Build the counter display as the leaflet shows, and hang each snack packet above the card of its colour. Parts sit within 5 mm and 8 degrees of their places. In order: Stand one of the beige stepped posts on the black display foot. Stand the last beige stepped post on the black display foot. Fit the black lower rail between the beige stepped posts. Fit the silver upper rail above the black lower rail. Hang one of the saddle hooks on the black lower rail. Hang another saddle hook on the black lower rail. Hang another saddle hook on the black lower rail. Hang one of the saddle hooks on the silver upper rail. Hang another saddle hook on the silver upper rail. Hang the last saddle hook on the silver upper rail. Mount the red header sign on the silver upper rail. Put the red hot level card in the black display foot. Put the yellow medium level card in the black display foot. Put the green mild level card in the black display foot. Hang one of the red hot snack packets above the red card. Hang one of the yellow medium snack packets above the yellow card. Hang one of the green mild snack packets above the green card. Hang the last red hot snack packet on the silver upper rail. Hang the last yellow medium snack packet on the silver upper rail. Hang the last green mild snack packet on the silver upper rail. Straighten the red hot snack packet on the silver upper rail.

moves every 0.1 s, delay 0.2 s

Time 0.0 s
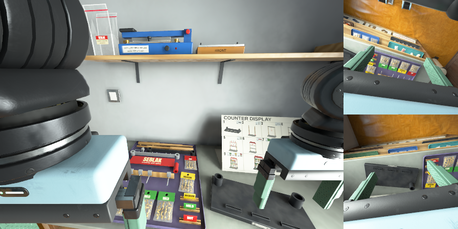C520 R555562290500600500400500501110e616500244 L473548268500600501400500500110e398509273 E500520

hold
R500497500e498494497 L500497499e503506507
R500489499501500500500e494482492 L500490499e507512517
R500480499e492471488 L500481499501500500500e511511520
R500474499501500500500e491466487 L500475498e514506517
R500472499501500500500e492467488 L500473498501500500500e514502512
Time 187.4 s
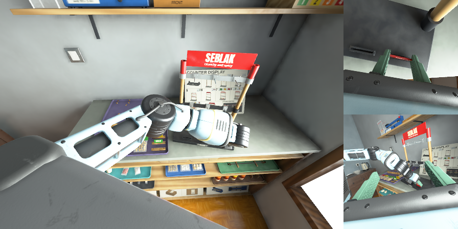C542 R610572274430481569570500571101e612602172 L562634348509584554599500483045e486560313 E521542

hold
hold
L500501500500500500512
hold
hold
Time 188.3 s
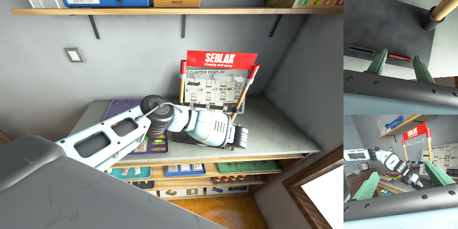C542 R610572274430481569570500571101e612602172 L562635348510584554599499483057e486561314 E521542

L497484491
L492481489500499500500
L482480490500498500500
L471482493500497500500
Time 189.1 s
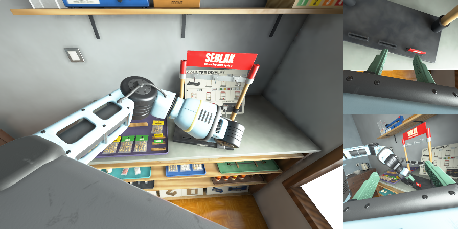C542 R610572274430481569570500571101e612602172 L546622342507584554599499488057e474551322 E521542

L449499505499496500500
L449500507500496500500
L449501508500496501500
L449503508500497501500
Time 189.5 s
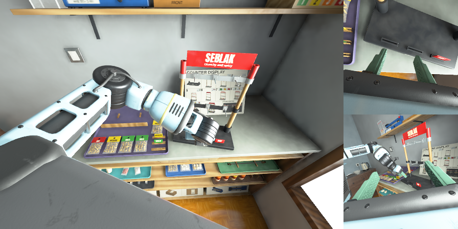C542 R610572274430481569570500571101e611602172 L527621343505584554600499493060e455546328 E521542

L450504509499497500500e456495501
L450506510499496500500
L451507511500496500500
L453510512500496501500
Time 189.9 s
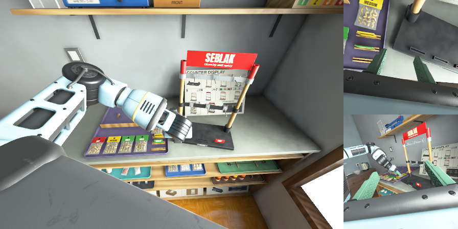C542 R610572274430481569570500571101e611602172 L502622347502584554600498499060e435544330 E521542

L457512513500496501500
L465512512500497500500
L476510509500497500500
L487507506
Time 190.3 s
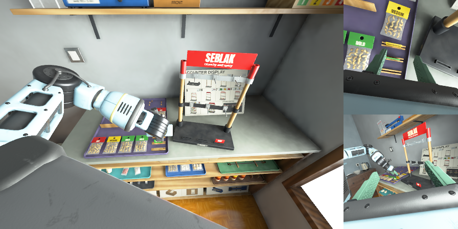C542 R610572274430481569570500571101e612602172 L482626352499584554600499505060e417545328 E521542

L495503503
hold
hold
L502502501
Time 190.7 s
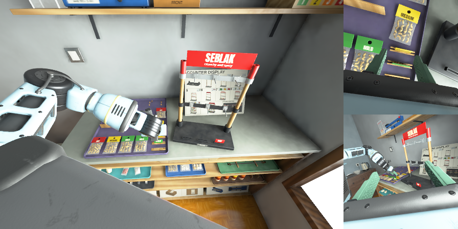C542 R610572274430481569570500571101e612602172 L477629355498584554600499507060e411547326 E521542

L504506503
L505511506
L504514508e508505502
L502515507e507506502
L501514507e504506501
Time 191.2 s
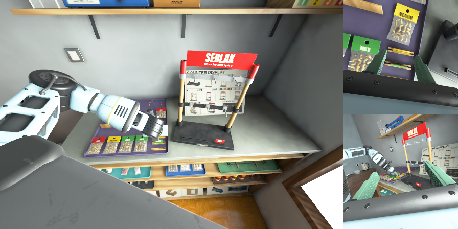C542 R610572274430481569570500571101e612602172 L479631356498584554600499506060e413548327 E521542

L499513506e503507501
L499509506e501504500
L499507504
L500504503
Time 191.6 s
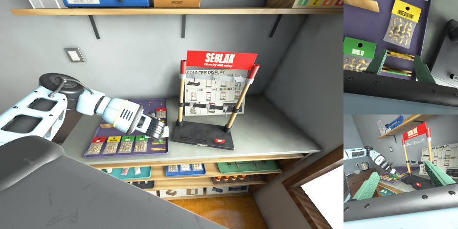C542 R610572274430481569570500571101e612602172 L479637359497584554600499507060e416551327 E521542

hold
hold
L500500500500500499460
L500500500500500499460
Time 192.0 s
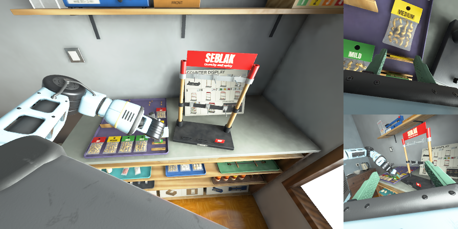C542 R610572275430481569570500571101e612602172 L479640361497584554600499507060e417552327 E521542

L500500500500500500460
L500500500500500500490
L500500500500500500490
L500500500500500500490
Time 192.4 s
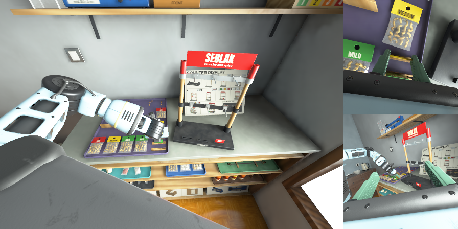C542 R610572275430481569570500571101e612602172 L479640361498584554600498507046e416552327 E521542

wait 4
L500496500
L500490500
L500483500
L502478500
L510474499500502501500
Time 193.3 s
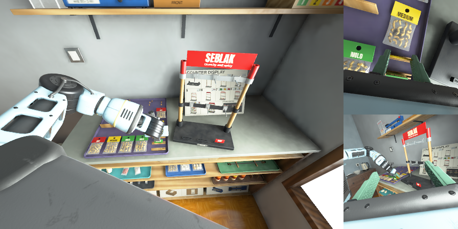C542 R610572274430481569570500571101e612602172 L479638361498584554600498506045e416551327 E521542

L519474498499503502500
L532479496498504503500
L542484495498505504500e539488507
L548489494498505504500e546492506
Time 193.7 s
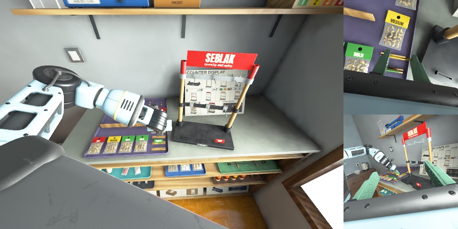C542 R610572275430481569570500571101e612602172 L485626360498585553600500503045e417546328 E521542

L551493493498505503500e548497504
L552499492498505503500
L552502493498505503500
L552504493499505502500
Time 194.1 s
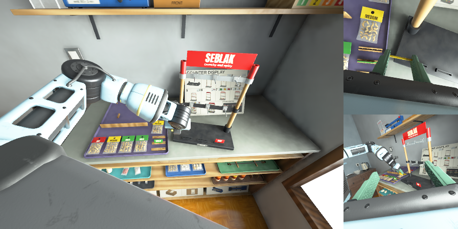C542 R610572275430481569570500571101e612602172 L503622358497586551600505496045e436542330 E521542

L551508491498505502500
L547512491498505503500
L541516492498506503500
L530515494499505502500e530511489
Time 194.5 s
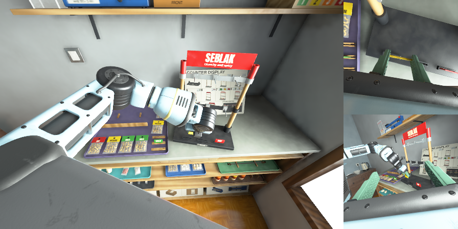C542 R610572274430481569570500571101e612602172 L526624355497587549599510489045e457547328 E521542

L518511496499503501500
L508505498499502501500
hold
hold
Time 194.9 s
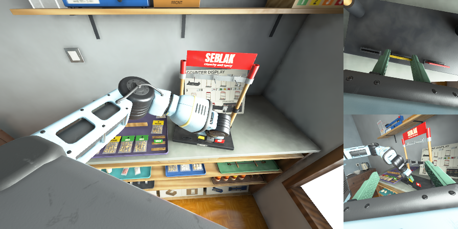C542 R610572274430481569570500571101e611602172 L540630352497589546597513482045e471552323 E521542

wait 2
L500503501501500499500
L501505501502499499500
L500506500
L500505500
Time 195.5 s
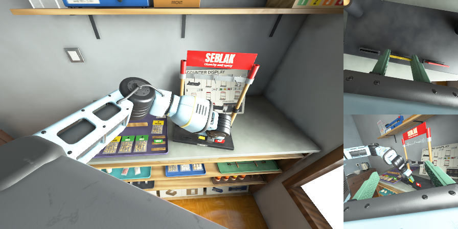C542 R610572274430481569570500571101e612602172 L541630352497588547597513481045e472552323 E521542

L500503501
L500503501
L500503502
L500503503
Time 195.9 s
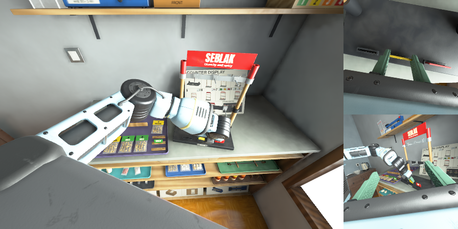C542 R610572274430481569570500571101e612602172 L541632352497588548598513482045e473554323 E521542

L501503504
L501503505501500500500
L501504503503500499500
L501503501504500498500
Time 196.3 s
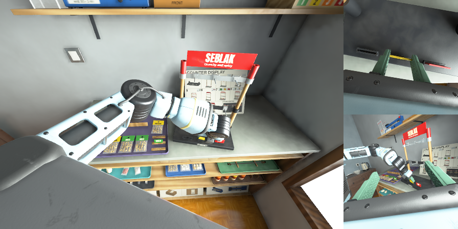C542 R610572274430481569570500571101e612602172 L541632353497588547597513482045e473554323 E521542

L501503501504500496500
L501503500504500494500
L500503500504500491500
L499504500503500489500
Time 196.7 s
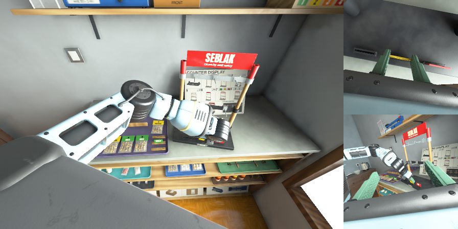C542 R610572274430481569570500571101e612602172 L541633352500586551598511482045e472554323 E521542

L498505500501500492500
L498505500
hold
hold
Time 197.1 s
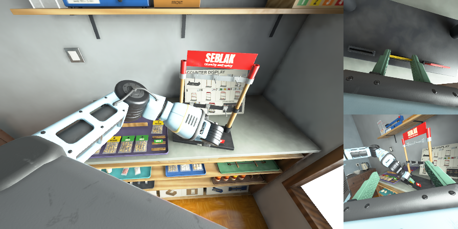C542 R610572274430481569570500571101e612602172 L541635352511583554598498483045e467555325 E521542

L500501500500500500512
hold
hold
hold
